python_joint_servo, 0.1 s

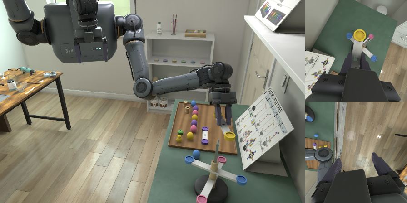R joints 149 3 -108 112 -50 49 -153, 316 55 522, 0 0 -100, 0 -100 0, 94. L joints 41 0 60 94 -25 -103 -41, 545 549 298, 53 -7 -85, -14 -99 0, 27. Torso joints 687. Base. Camera 1252 144 816, -87 14 -48, 17 99 -1
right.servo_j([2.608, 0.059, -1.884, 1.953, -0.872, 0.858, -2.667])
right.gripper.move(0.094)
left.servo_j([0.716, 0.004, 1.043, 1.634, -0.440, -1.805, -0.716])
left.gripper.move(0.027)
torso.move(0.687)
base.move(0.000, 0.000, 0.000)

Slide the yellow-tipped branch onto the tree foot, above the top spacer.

left.servo_j([0.787, 0.017, 1.056, 1.547, -0.475, -1.851, -0.813])
left.gripper.move(0.013)
